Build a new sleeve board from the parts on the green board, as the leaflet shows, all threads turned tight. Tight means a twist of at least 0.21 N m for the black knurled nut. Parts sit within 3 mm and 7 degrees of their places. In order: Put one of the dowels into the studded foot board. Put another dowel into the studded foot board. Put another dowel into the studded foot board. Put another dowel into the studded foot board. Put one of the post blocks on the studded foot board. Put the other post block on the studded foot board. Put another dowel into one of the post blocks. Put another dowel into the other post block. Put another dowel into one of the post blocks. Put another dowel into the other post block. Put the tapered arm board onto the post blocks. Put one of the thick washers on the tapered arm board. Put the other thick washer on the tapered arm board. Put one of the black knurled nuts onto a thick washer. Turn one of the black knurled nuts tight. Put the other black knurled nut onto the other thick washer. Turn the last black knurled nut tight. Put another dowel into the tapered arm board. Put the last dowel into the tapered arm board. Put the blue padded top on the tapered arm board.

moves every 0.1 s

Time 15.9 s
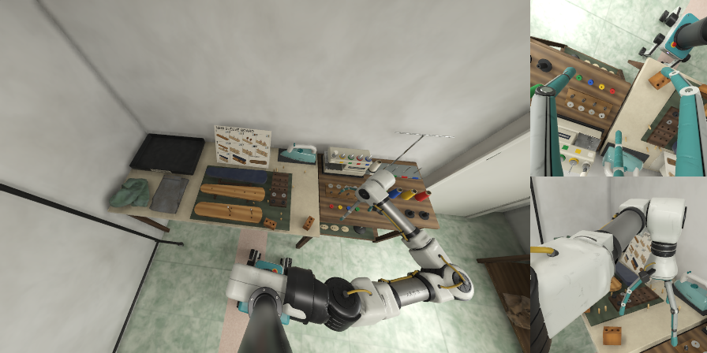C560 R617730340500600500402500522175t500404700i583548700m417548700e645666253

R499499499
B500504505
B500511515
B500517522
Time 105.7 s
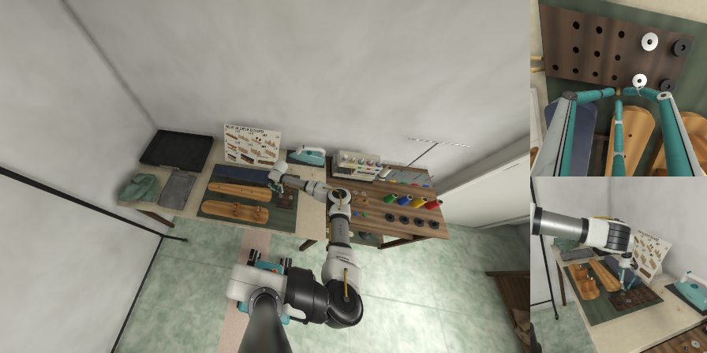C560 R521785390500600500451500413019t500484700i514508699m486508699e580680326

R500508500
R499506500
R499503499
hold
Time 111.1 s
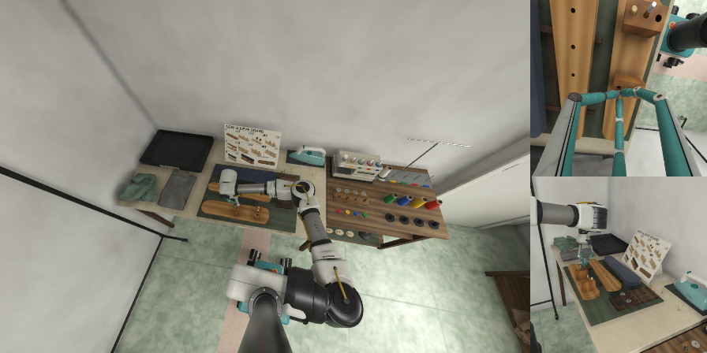C560 R453763358498600496452495413004t500494698i509504699m493506699e541673332

hold
hold
Rt500510497i480495492m516489493
hold
hold
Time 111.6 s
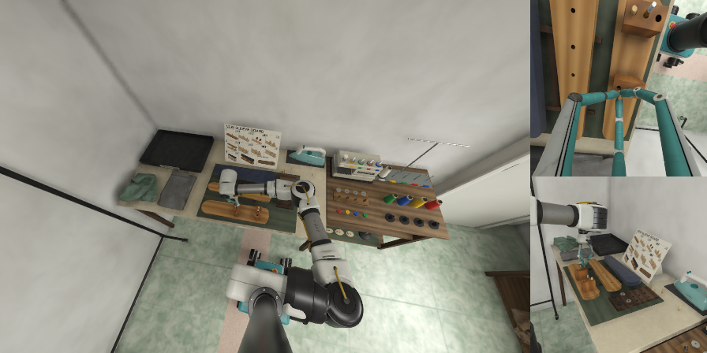C560 R453763358498600496452495413004t500494699i508505699m492505699e541673332

R501503499499500499500
R502507500498500499500i482491492m519493492
R502509500t500507497i485485492m521500492
R501509500t500510496i493488496m517496494
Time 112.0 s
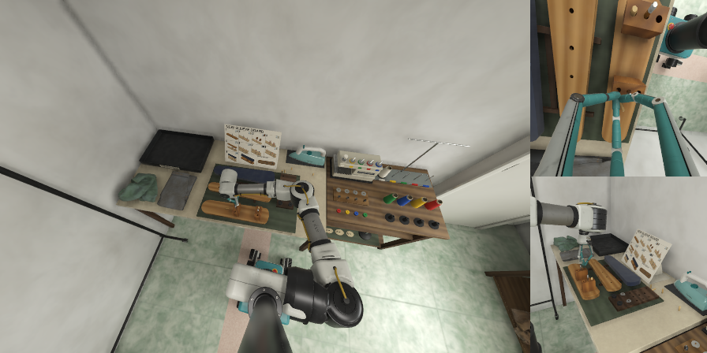C560 R454765358498600495451494413000t500498698i497506696m492499698e540674331

R500509499e496502500
R500507499t500500502i506496504m504504502
R500504499i506495504
Ri505495503m506503501
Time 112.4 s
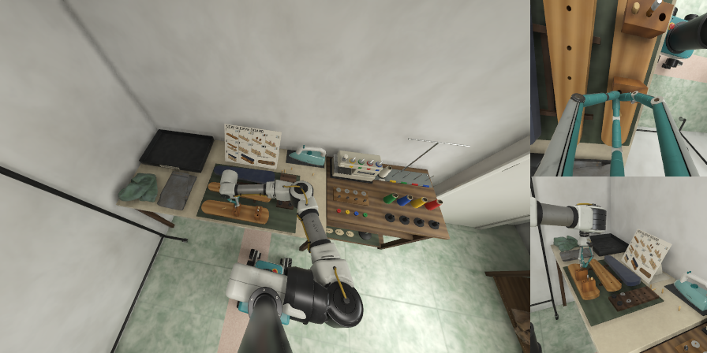C560 R454767358499600494452494413000t500496700i500506699m491500700e540674331

Rt500504499i499494499m508501498
Rt500506498i497493498m510499497
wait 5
Rt500505498i498494498m509499497
hold
hold
hold
R500487499
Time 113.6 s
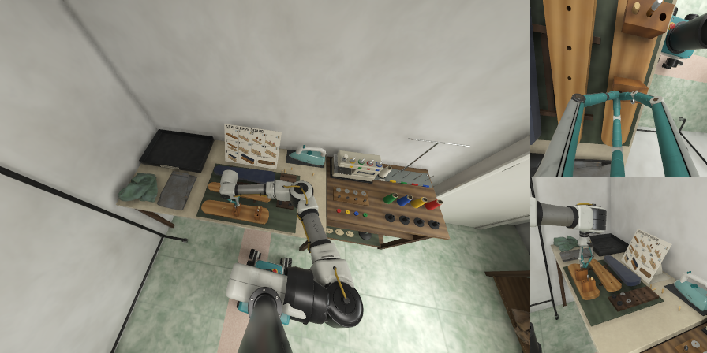C560 R454767358498600494451494413000t500496700i500505699m492500700e540674331

R500473499m509500497
R500459499t500504498i498495498
R500454499
R499465499
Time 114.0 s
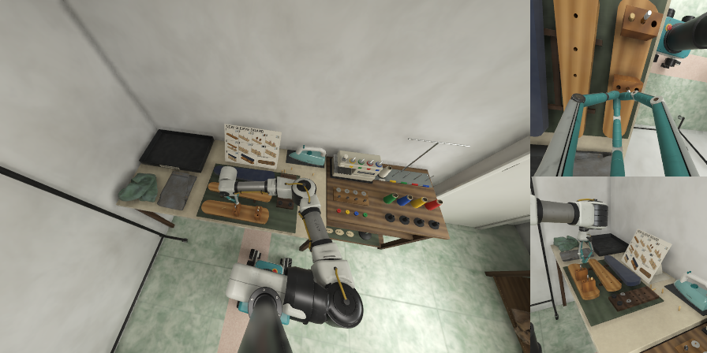C560 R454757358498600495451494413000t500496700i500505699m492500700e541669332

R499480499
hold
hold
Rm508500497
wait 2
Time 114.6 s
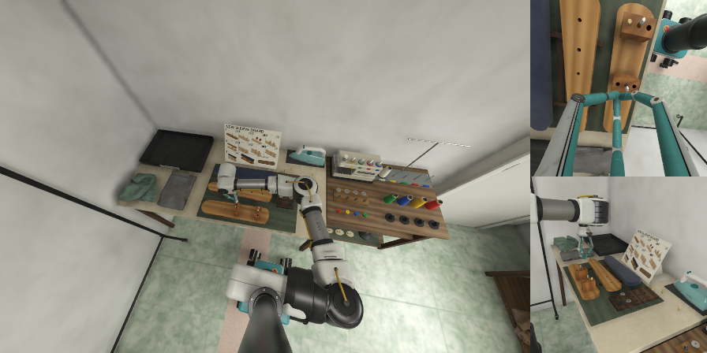C560 R454752358498600494451494413000t500496699i500505699m492501700e542667333

Rt500503499i499496499m508501498
Rt500489503i510502504m496507503
Rt500463507i534516509m474520506
Rt500427505i564534506m440539505
Rt500427499i569539498m433540498
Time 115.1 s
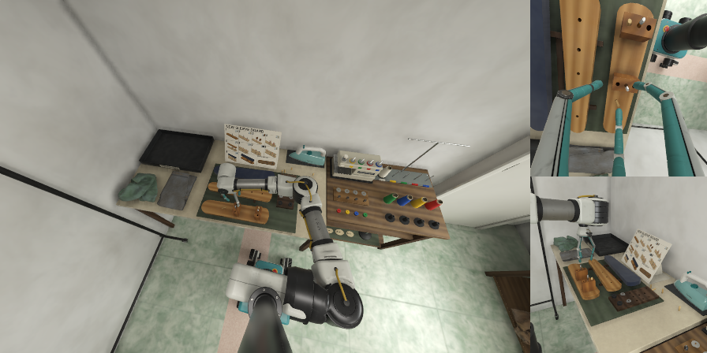C560 R454752358498600494451494413103t500440707i547529708m451529708e542667333

Rt500457496i548527493m450529493
Rt500476494i524513493m478512493
Rt500489496i508504496
hold
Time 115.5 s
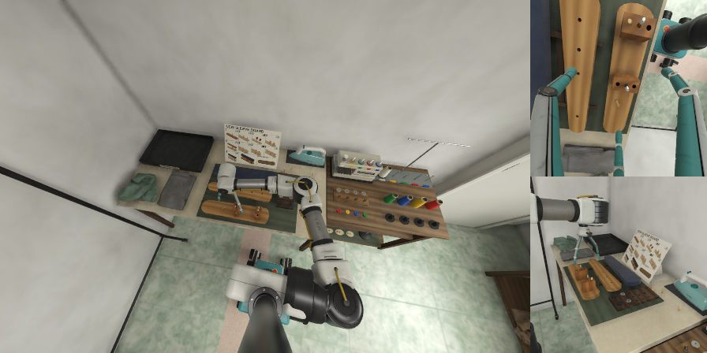C560 R454752358498600494451494413175t500404700i583549700m417549700e542667333

Ri501500499 B500500501
Ri500499500 B504498509
Rt500501500i500499500 B510495525
B516492543
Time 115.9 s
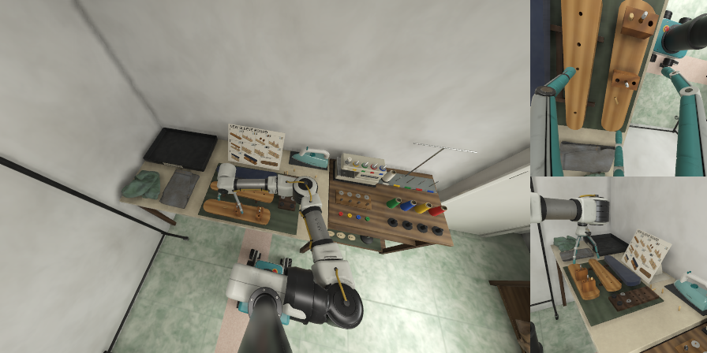C560 R454752358499600494452494413175t500404699i583548700m416549700e543667332

B521490556
B525489564
B527489567
B525490565
